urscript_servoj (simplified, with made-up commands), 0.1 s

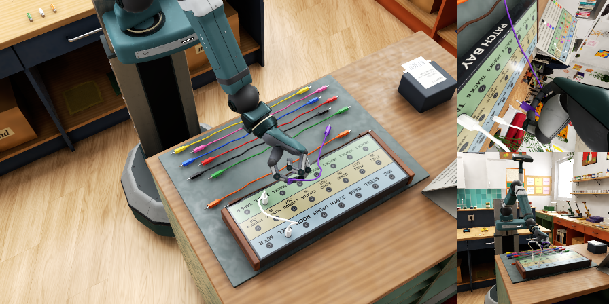R joints -16 43 105 -33 -70, 718 164 158, 77 -37 -52, 42 91 -2, 1, tips 18 35 106, 19 57 108, 6 45 63. Torso joints 706. Base. Camera 1245 -136 1147, -56 16 -81, 38 92 -7
servoj([-0.2842, 0.7435, 1.8381, -0.5688, -1.2286])
rq_move(252)
set_thumb([0.018, 0.035, 0.106])
set_index([0.019, 0.057, 0.108])
set_middle([0.006, 0.045, 0.063])
set_torso([0.706])
set_base([0.000, 0.000, 0.0000])

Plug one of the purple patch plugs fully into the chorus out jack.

servoj([-0.2753, 0.8885, 1.6868, -0.5808, -1.2217])
rq_move(255)
set_thumb([0.019, 0.045, 0.101])
set_index([0.021, 0.047, 0.103])
set_base([0.000, 0.000, 0.0004])
